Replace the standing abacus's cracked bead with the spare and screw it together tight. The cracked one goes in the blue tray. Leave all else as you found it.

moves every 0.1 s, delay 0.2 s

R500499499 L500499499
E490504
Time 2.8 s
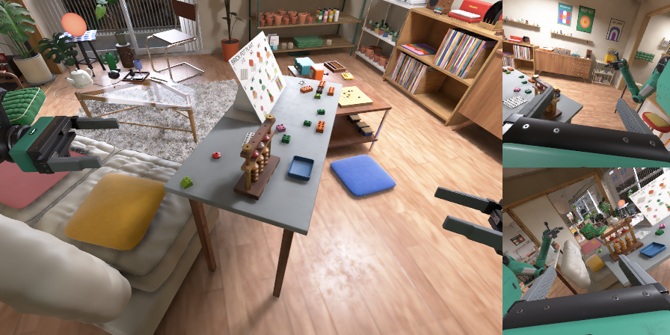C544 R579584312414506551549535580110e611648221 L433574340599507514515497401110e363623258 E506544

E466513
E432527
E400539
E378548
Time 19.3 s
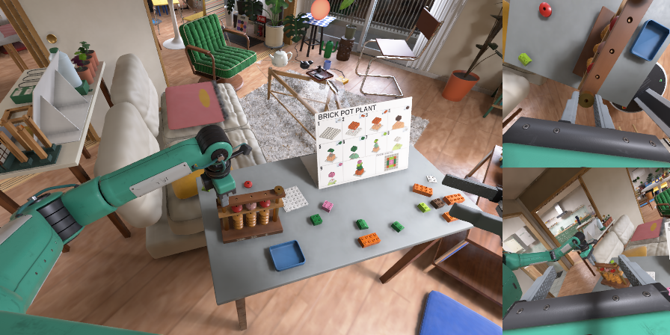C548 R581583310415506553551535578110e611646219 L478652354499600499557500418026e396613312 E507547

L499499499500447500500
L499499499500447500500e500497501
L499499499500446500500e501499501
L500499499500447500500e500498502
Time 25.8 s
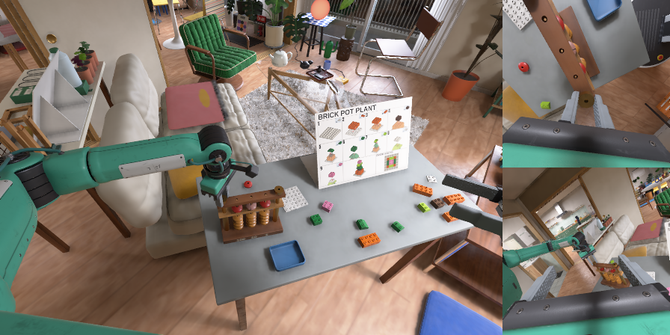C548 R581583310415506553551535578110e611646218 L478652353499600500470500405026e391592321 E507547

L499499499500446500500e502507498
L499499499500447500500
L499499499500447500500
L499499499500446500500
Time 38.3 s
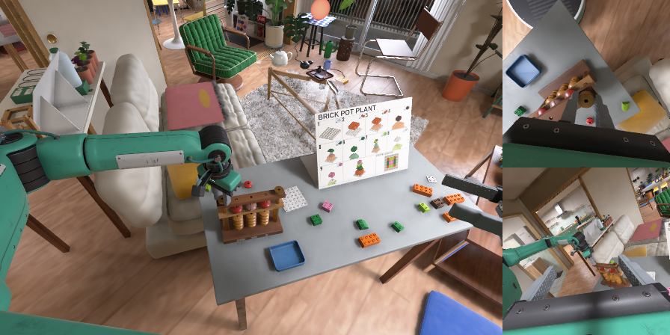C548 R581583310415506553551535578110e611646218 L478652354499600500416500555026e391582324 E507547

L500499499500477500500
L500499499500457500500
L500499499500449500500
L500499499500448500500
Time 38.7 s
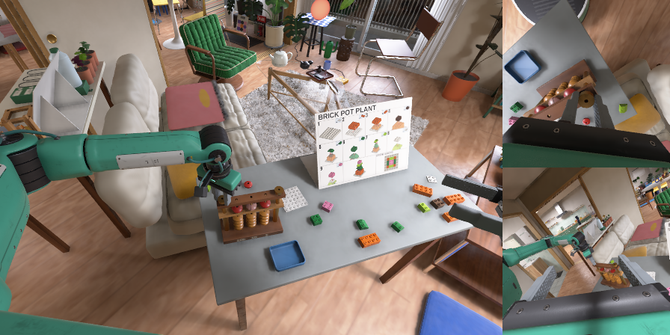C548 R581583310415506553551535578110e611646218 L478652354499600500409499542026e391583324 E507547

L500499499500447500500
L500499499500447500500
L500499499500446500500
L500499499500446500500
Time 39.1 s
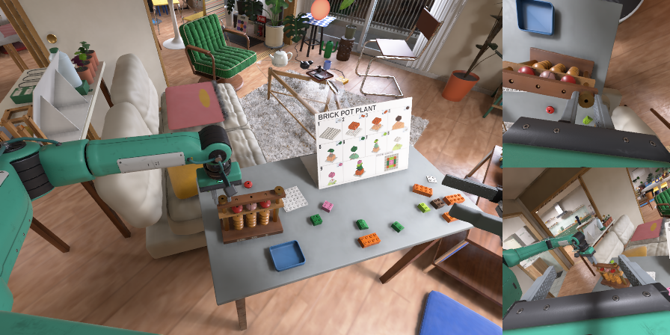C548 R581583310415506553551535578110e611646218 L478652353499600500406499465026e391587323 E507547

L500499499500447500500e501507498
L500499500500447500500
L500499500500447500500
L500499499500446500500
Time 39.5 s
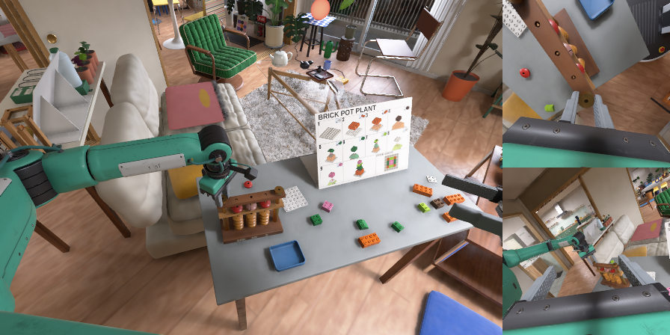C548 R581583310415506553551535578110e611646218 L478652353499600500460499408026e391591321 E507547

L500499499500447500500
L500499499500446500500
L500499499500447500500
L500499499500447500500
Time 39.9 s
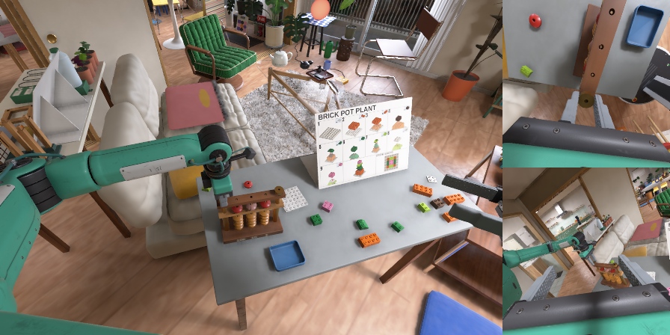C548 R581583310415506553551535578110e611646218 L478652353499600500539500408026e391595320 E507547

L500499499500446500500
L500499500500447500500
L499499500500447500500
L500499499500447500500
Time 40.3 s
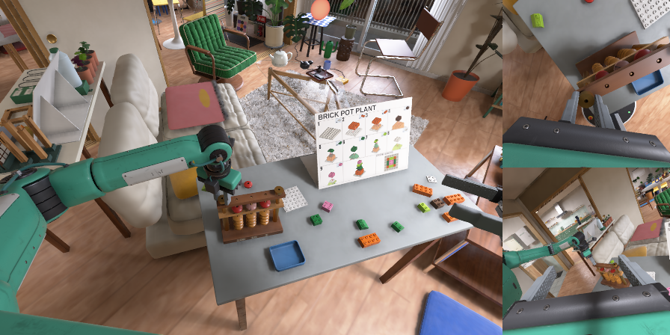C548 R581583310415506553551535578110e611646218 L478652353499600500593501465026e392601318 E507547

L500499499500447500500
L500499499500446500500
L499499499500447500500
L499499499500447500500
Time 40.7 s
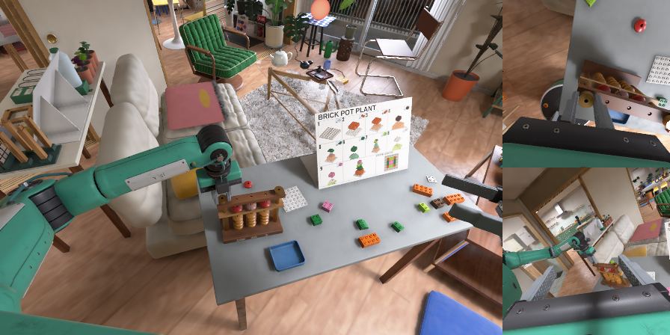C548 R581583310415506553551535578110e611646218 L478652354499600500591501542026e394606315 E507547

L499499499500447500500
L499499499500450500500
L499499499500469500500
L499499499500489500500
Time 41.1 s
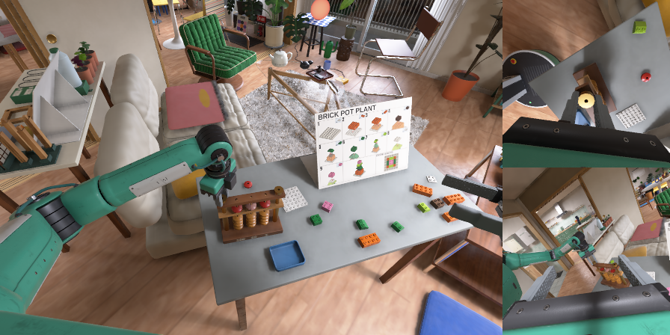C548 R581583310415506553551535578110e610646218 L478652353499600499532501595026e396613312 E507547

hold
hold
L499499499500500500513
hold
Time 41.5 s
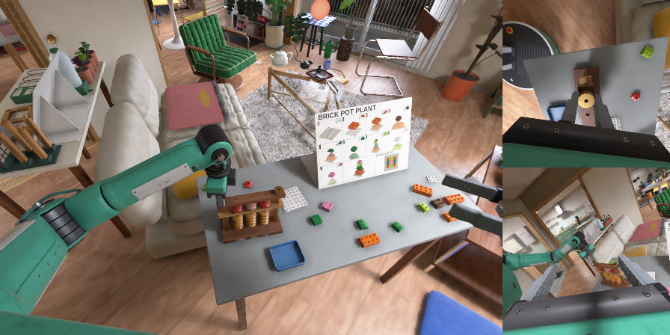C548 R581583310415506553551535578110e610646218 L478652354499600500505501600026e397616311 E507547

hold
hold
L500499499501504500500
L500499499501522500500
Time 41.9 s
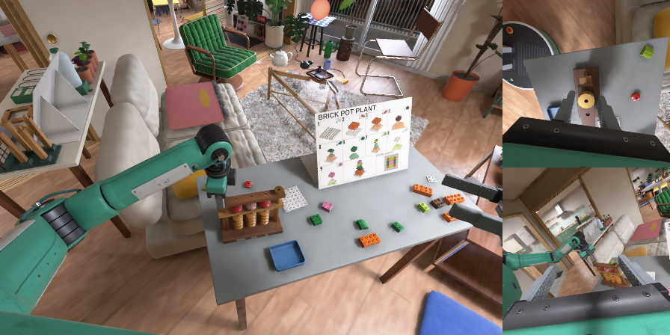C548 R581583310415506553551535578110e611646218 L478652354499600499505501600039e397615311 E507547

L500499499500542500500
L499499499500552500500
L499499499500554500500
L500499499500554500500
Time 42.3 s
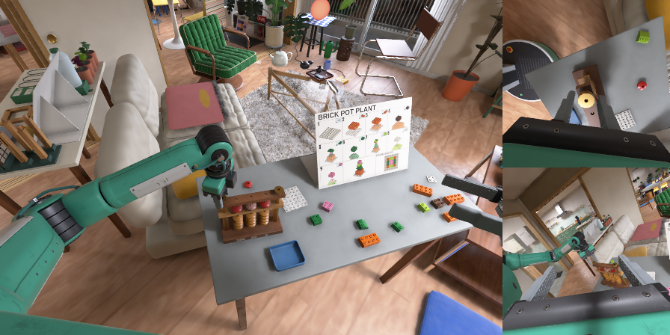C548 R581583310415506553551535578110e610646218 L478652354499600500537500593039e396613313 E507547

L500499499500553500500
L500499499500553500500
L499499499500553500500
L499499499500553500500
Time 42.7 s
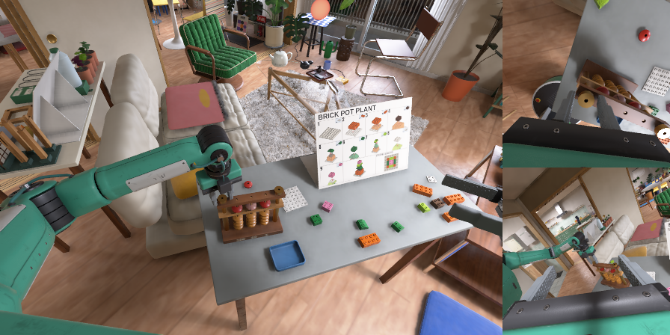C548 R581583310415506553551535578110e610646218 L478652354499600500593501538039e394606316 E507547

L499499499500554500500
L500499499500553500500
L500499499500553500500
L499499499500553500500
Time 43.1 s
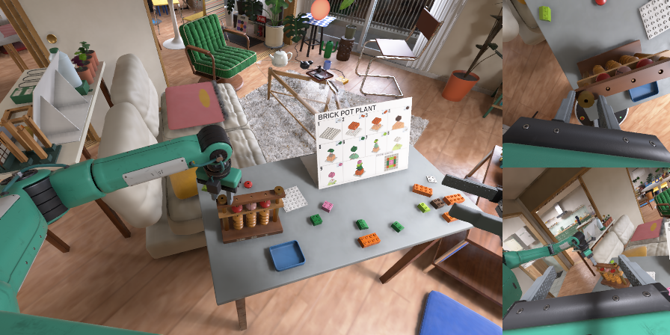C548 R581583310415506553551535578110e610646218 L478652354499600500591501459039e392600318 E507547

L499499499500553500500
L500499499500553500500
L500499499499553500500
L499499499499553500500
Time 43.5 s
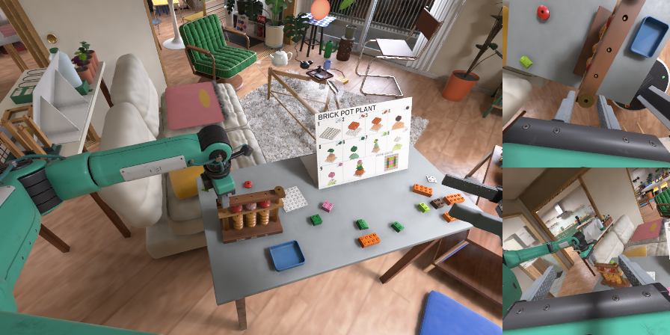C548 R581583310415506553551535578110e610646218 L478652354499600500534501406039e391595320 E507547

L499499499500554500500
L499499499500554500500
L499499498500553500500
L500499499500553500500
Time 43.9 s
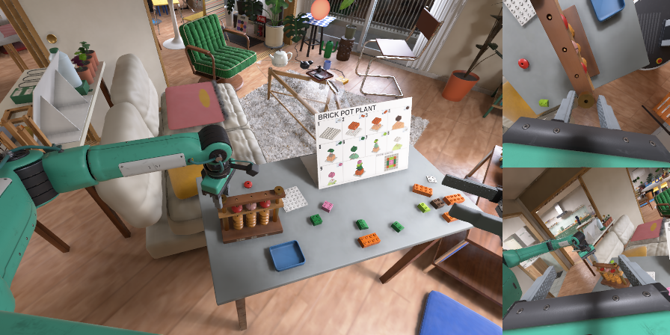C548 R581583310415506553551535578110e610646218 L478652354499600500455500410039e391590322 E507547

L500500499500553500500
L500499499500553500500
L499499499500553500500
L499499499500554500500
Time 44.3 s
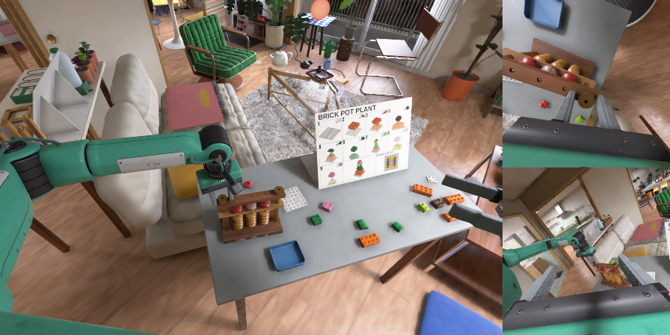C548 R581583310415506553551535578110e611646218 L478652354499600500405499470039e391586323 E507547

L500499499500549500500
L500499499500531500500
L500499499500511500500
hold
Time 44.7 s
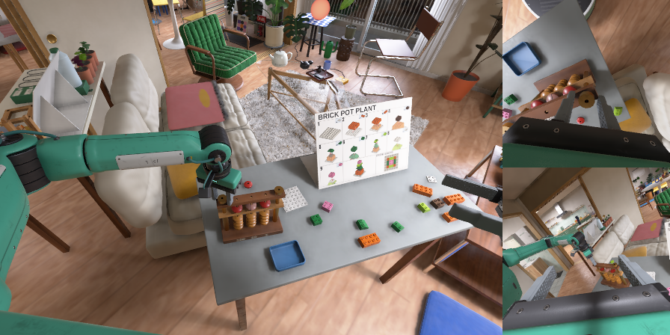C548 R581583310415506553551535578110e611646218 L478652354499600500411499546039e391583324 E507547

L499499499500500500461
hold
hold
hold
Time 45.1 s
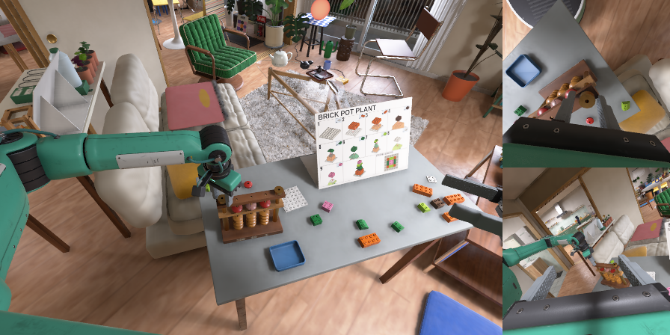C548 R581583310415506553551535578110e610646218 L478652354499600500416499554029e391582324 E507547

L500499499500496500500
L500499499500477500500
L500499499500457500500
L500499499500449500500
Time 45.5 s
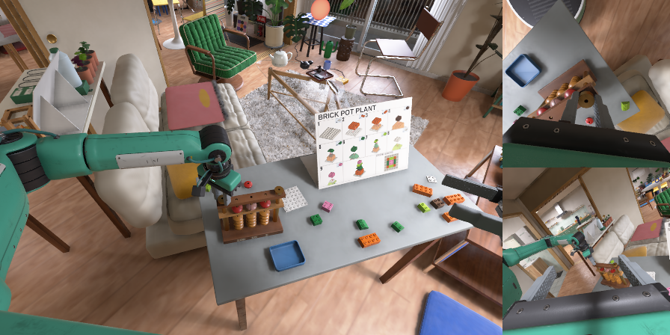C548 R581583310415506553551535578110e611646218 L478652354499600500415499553026e391582324 E507547

L500499499500447500500
L500499499500447500500
L499499499500447500500
L499499499500446500500e500506498
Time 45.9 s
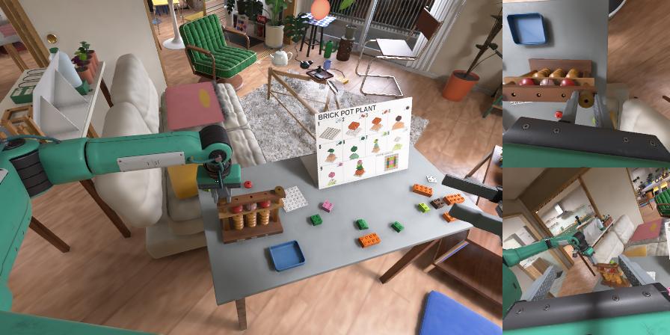C548 R581583310415506553551535578110e611646218 L478652353499600500401499484026e391586323 E507547

L499499499500447500500
L499499499500447500500
L499499499500447500500
L499499499501446500500
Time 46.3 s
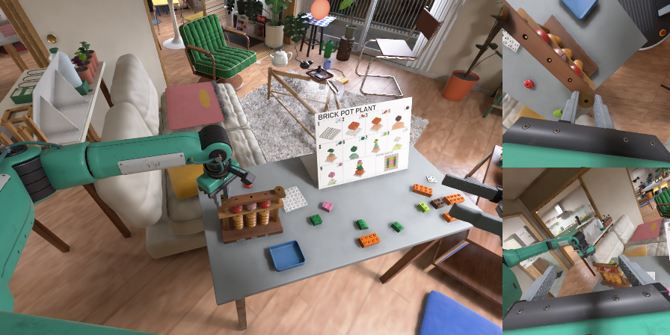C548 R581583310415506553551535578110e610646218 L478652353499600500443499418026e391589322 E507547

L499499499501446500500
L499499499500447500500
L499499499500447500500
L499499499501447500500
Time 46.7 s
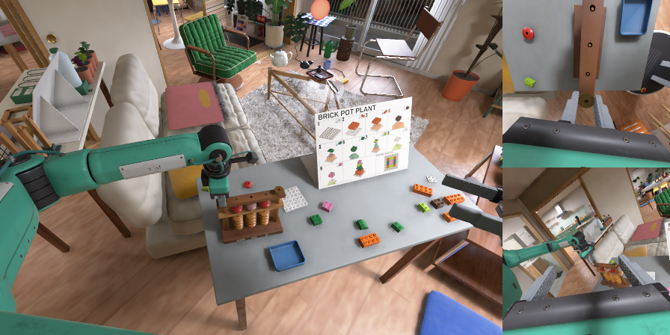C548 R581583310415506553551535578110e610646218 L478652353499600500520500402026e391594320 E507547

L499499499501447500500
L499499499500446500500
L499499500500446500500
L499499500500447500500
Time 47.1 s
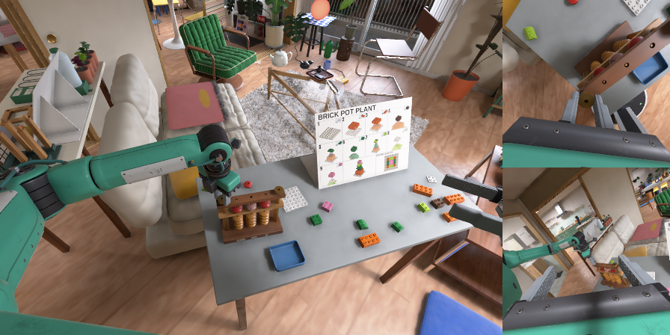C548 R581583310415506553551535578110e610646218 L478652353499600500584500446026e392599318 E507547

L499499499500446500500
L499499499501446500500
L499499499500447500500
L499499500500447500500
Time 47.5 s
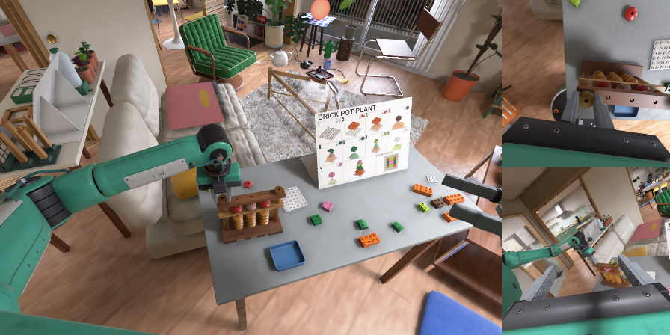C548 R581583310415506553551535578110e610646218 L478652354500600500597501524026e393605316 E507547

L499499499500447500500
L499499499500447500500
L499499499500450500500
L499498500500469500500
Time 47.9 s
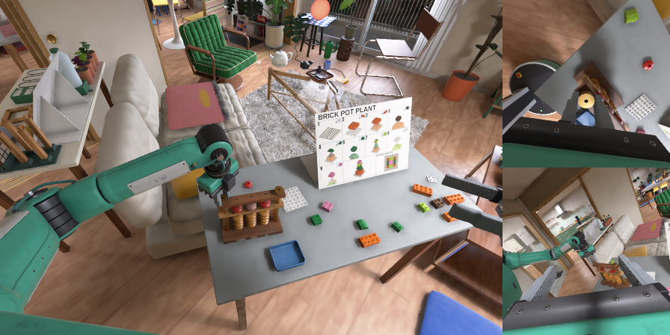C548 R581583310415506553551535578110e610646219 L478652354500600500550500586026e395611313 E507547

L499495500500489500500
L499493499
L499492499
L500494499
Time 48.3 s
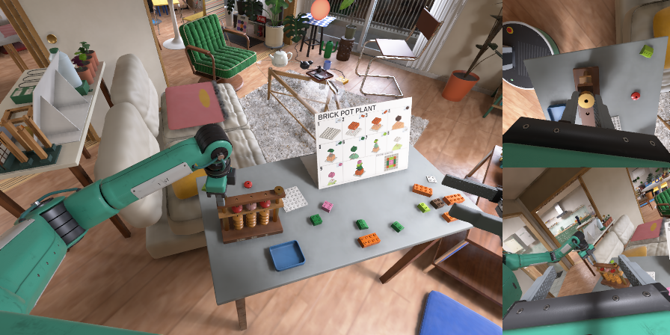C548 R581583310415506553551535578110e610646219 L478651354500600499505501600026e397615311 E507547

L500497499
hold
hold
L499493499
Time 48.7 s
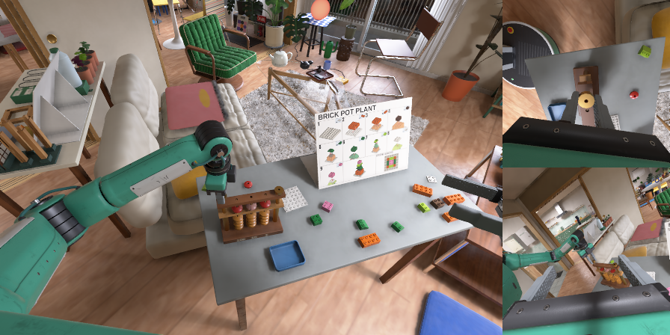C548 R581583310415506553551535578110e610646218 L478649354499600500505500600026e397614312 E507547

L500486497500501500500
L503479487500502500500e498489507
L506479474500503500500e494484509
L508495464500505500500e495494502
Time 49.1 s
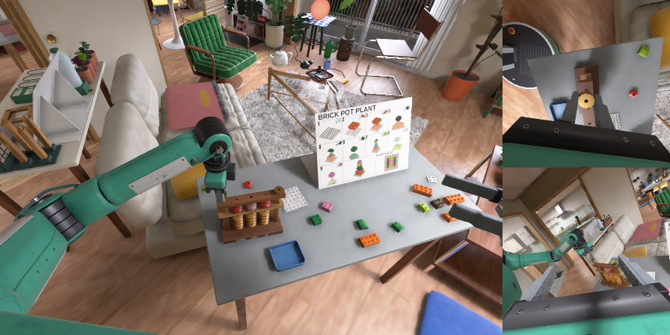C548 R581583310415506553551535578110e611646218 L478645353500600500506501600026e397613313 E507547

L511516458500506500500e499509493
L510532460500507500500
L509539465499507500500
L508545470499507500500
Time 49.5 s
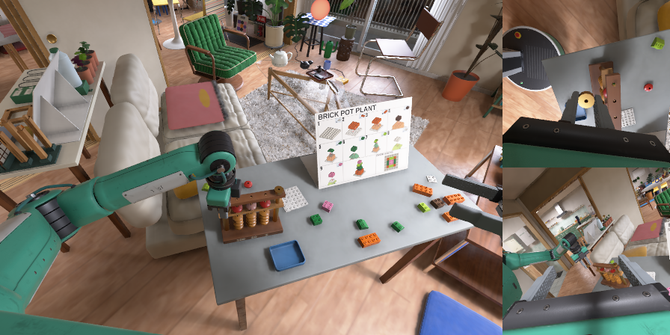C548 R581583310415506553551535578110e611646219 L482646337499600500513500599026e395611313 E507547

L507547475500508499500
L505549481500507499500e501521481
L503550485500506500500e502521481
L502550489500506500500
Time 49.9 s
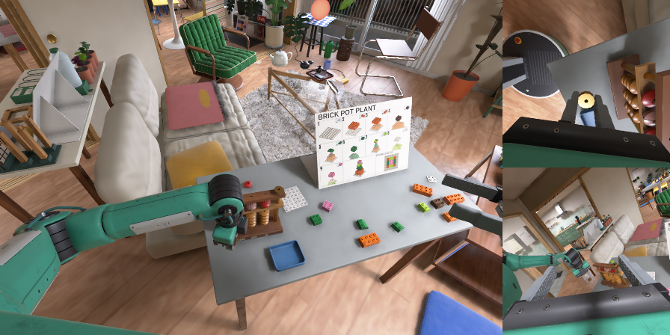C548 R581583310415506553551535578110e610646219 L486667326499600500525501597026e396620306 E507547

L501548493501505499500
L500542496501503499500
L500533498
L500522499
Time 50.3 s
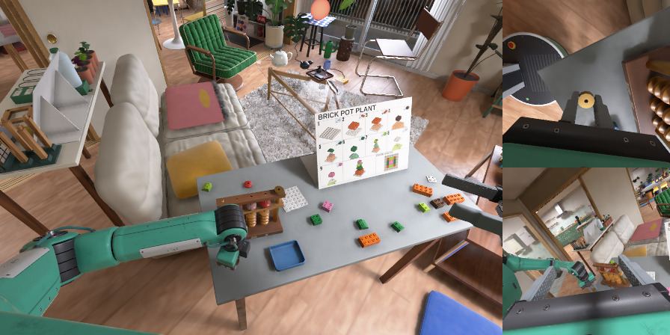C548 R581583310415506553551535578110e611646219 L486689321499600499532501595026e397628299 E507547

L500513500500500500500
L499508499
L499505499
hold
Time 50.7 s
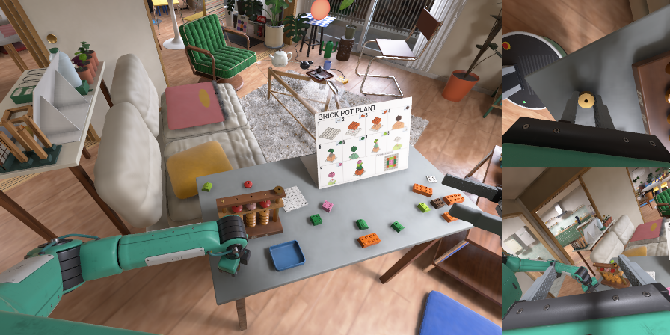C548 R581583310415506553551535578110e611646219 L487698322499600499533501595026e398631296 E507547

hold
hold
R494504504496500500500 L500501500500500500520
R487510509491501500494
R477518517483502499500
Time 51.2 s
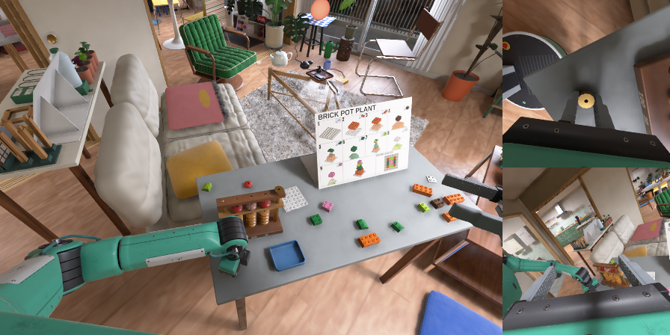C548 R581583310415506553551535578110e611646219 L487699321499600500533501595026e398631296 E507547

R470526524474504499491 L499498499
R467529527467507499500e525484521 L499495499
R467530526463510498493e525483532 L499489499500501500500
R469529524462513497500e522483540 L496478500501506498500
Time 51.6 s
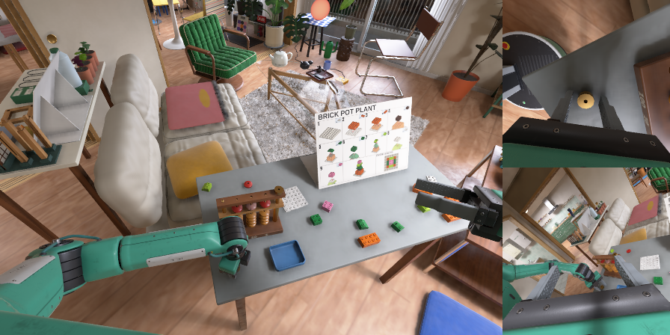C548 R572591318417520552554553565097e616643221 L487699322499600499533501595046e399631296 E507547

R471528523463516497493e514485547 L492466502503513497500
R473526522464518496500e503488552 L483459507505526495500
R474525521465520495494e493491556 L475457510507537493500
R475524520467523494500e484493557 L470460512510544492500
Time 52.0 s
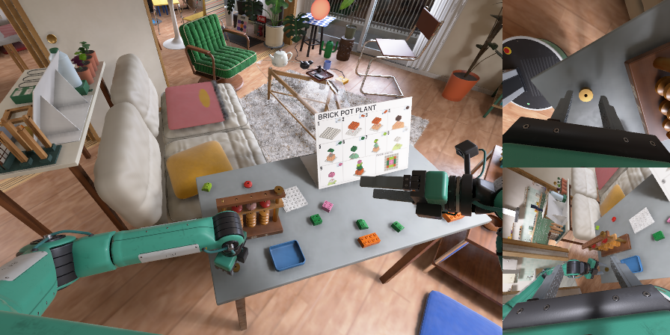C548 R558604329427550546563576518083e624636237 L485690322502600502542498591046e394627298 E507547

R475523519469525493493 L469464512513546493503
R475523520470527493500e476491554 L470466512515547494500
R475523520472528492493e486478554 L471468511517546496500
R476523520475529490500e495466554 L472469511519545497500
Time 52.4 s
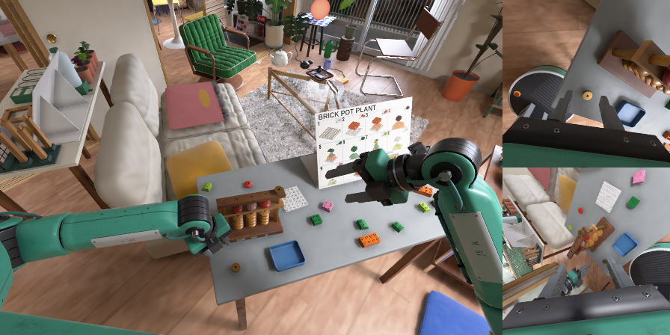C548 R548615338445576535564565459070e619633261 L474673327516598511585481548049e375610298 E507547

R476523520477531488493e493461554 L472469512520545498500
R474525522479532487500e484459554 L470467513522544499500
R472526524481532487495e475459553 L468466513524543500500
R471526525485530487500e467464548 L466464513524540501500
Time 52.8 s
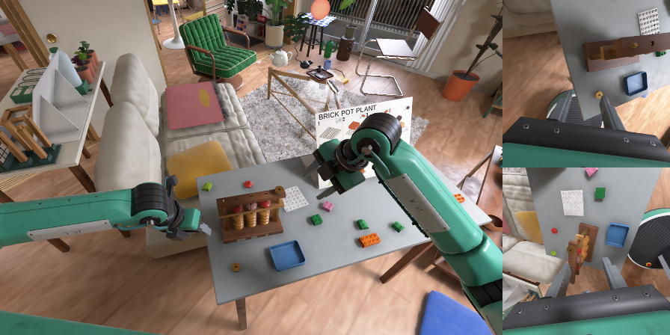C548 R537626348470594519543531415056e614621284 L461659333532593520594473477049e358591289 E507547

R472523523489526488500e458479538 L468465511522534501500
R479517518493518491500 L476471509517523501500
R486511511497510495500 L485481505510513501500
R494506504 L494489502504506501500
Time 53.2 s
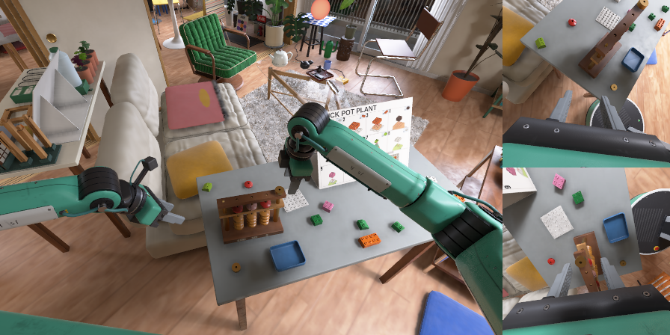C548 R525637359495600503504503400051e600606304 L447644338546584528563492423049e346574274 E507547

R499502500500501500500
hold
hold
hold
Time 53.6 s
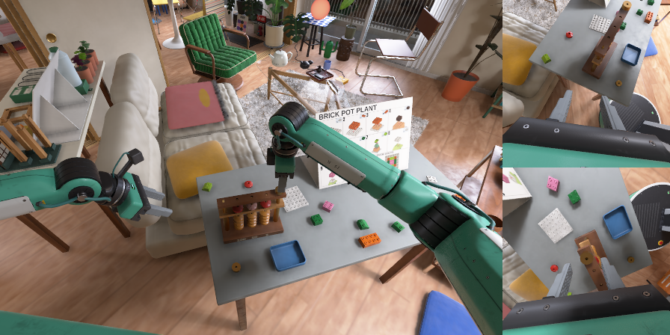C548 R521641362501600500495500400051e593606307 L443639340548582530553500415049e344570269 E507547

L500499499501500500500
R501498498 L501499499
hold
hold
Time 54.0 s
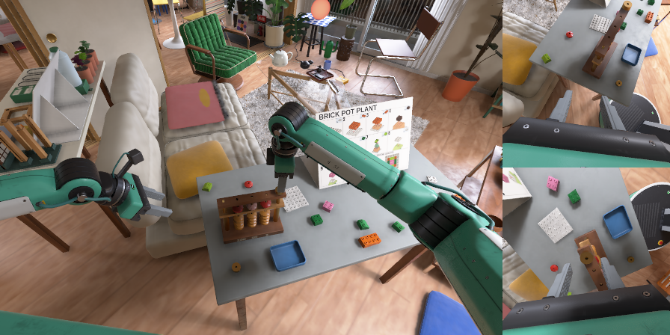C548 R521641362501600500495500400051e593606307 L442639340548582530553500415049e344570269 E507547

hold
R501502498500501501495
R500506498500502501493
R501512499
R501516499
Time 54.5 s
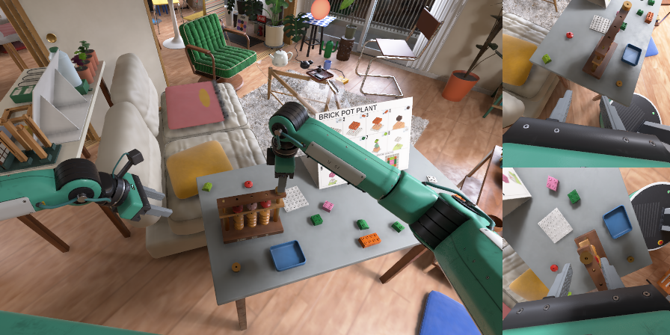C548 R521641362500600500494500400046e594606307 L442639340548582531553500415049e344570269 E507547

R501517499
R501515498
R501510498
R501505499
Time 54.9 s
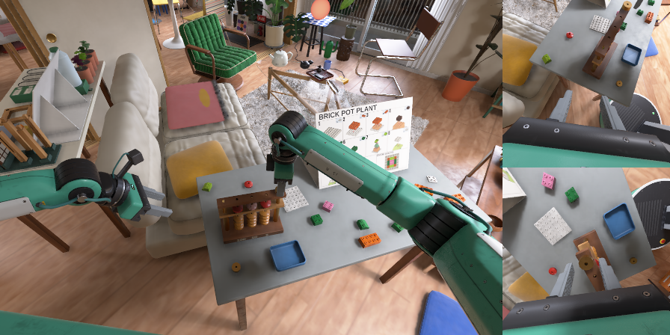C548 R521647362500600500493500400044e593609305 L442639340548582531553500415049e344570269 E507547

hold
hold
R500499499500500500460
R500499499500500500460
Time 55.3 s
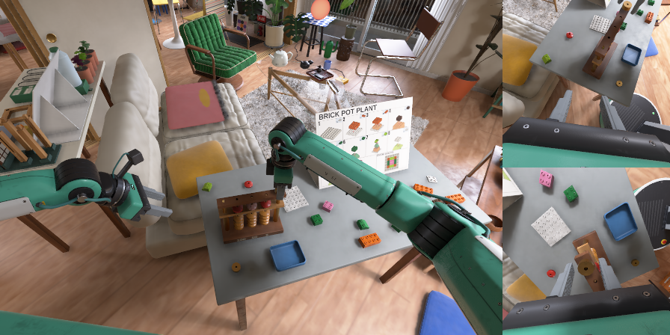C548 R521650362500600500493500400044e593610305 L442639340548582531553500415049e344570269 E507547

R501499499500500500460
hold
hold
hold
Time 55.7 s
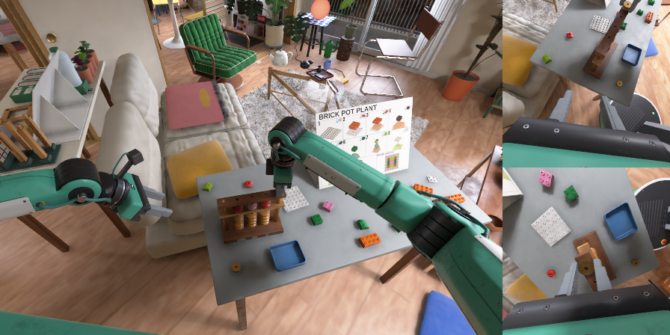C548 R521650362500600500493500400026e593610305 L443639340548582531553500415049e344570269 E507547

hold
hold
R502499498
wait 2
R502499498500478500500
R502499498500456500500
R502499499500447500500
R502499499500446500500
R502499498500446500500
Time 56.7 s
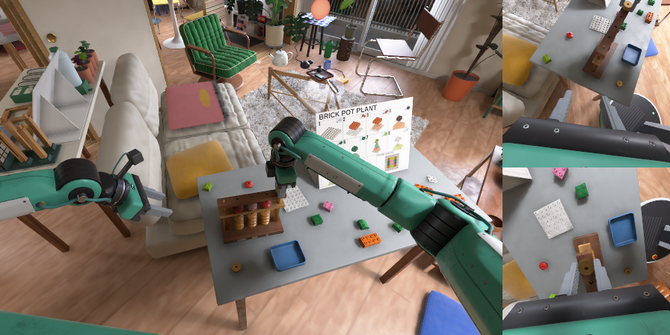C548 R521650362500600500524500403026e595608306 L443639340548582531553500415049e344570269 E507547

R502499498500445500500
R502499499500446500500
R502499498500446500500
R502499499500446500500
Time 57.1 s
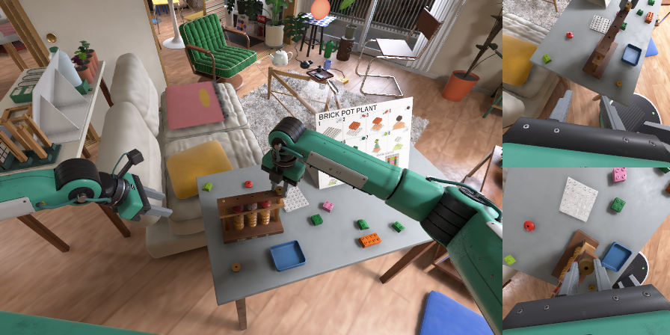C548 R521650362500600500587500451026e597601308 L443639340548582531553500415049e344570269 E507547

R502499499500446500500
R502499499500446500500
R502499499500446500500
R502499499500446500500
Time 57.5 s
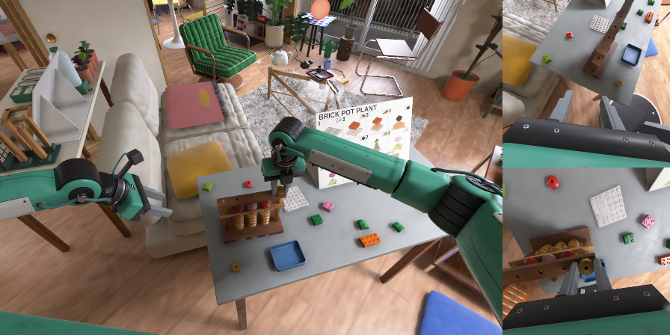C548 R521650362500600500596500529026e599595310 L443639340548582531553500415049e344570269 E507547

R502499499500446500500
R502499498500445500500
R502499498500445500500
R502499499500446500500
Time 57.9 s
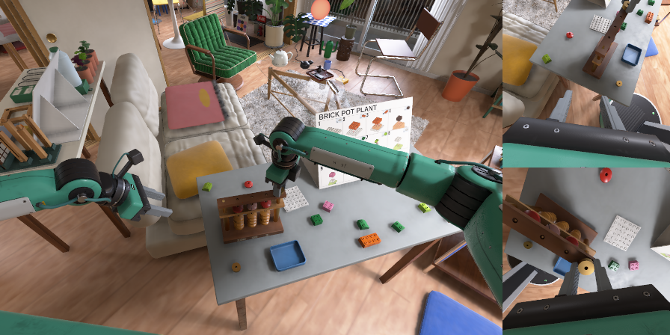C548 R521650362499600500546500589026e600590312 L443639340548582531553500415049e344570269 E507547

R502499498500446500500
R502499498500446500500e497495503
R502499499500446499500
R502499499500446499500
